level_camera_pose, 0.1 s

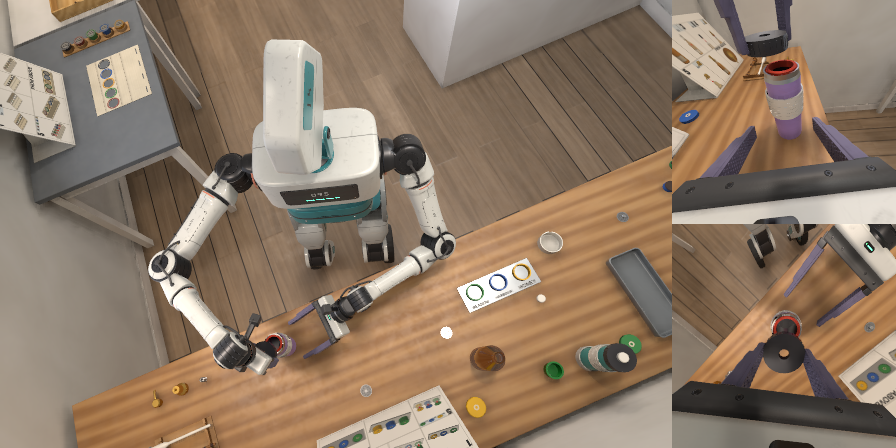R -353 1177 28, 0 100 0, 86 0 -52, 70. L -270 1297 81, -77 51 -39, -45 -1 89, 104. Base. Camera 1389, -11 94 33, 99 12 0
R412794257500600500586500448070 L433824270423551461455499589104 B500500500

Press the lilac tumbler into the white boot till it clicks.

R412794257500600500586500448060 L430826271422550462457500590104
